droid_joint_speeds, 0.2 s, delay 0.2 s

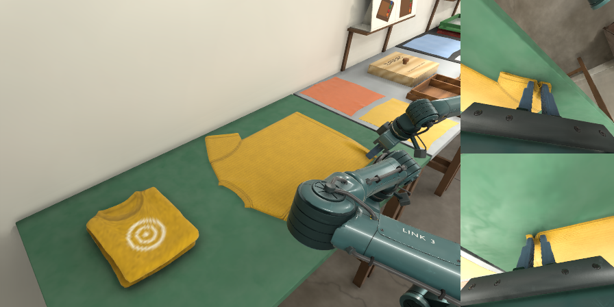R joints 83 53 -91 116 -119 75 -113, 491 -205 17, 42 0 -91, 0 100 0, 14. L joints 96 26 -105 121 68 -92 129, 409 102 17, 37 22 -90, -53 84 -1, 16. Torso joints 256. Base. Camera 181 649 638, 61 -50 -62, -65 -76 -1

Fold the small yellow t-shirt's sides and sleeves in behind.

[0.00, -0.03, 0.00, -0.02, 0.01, 0.03, 0.01, 0.94, 0.00, 0.00, 0.01, -0.01, 0.01, 0.00, 0.00, 0.93, 0.000, 0.000, 0.000, 0.00]
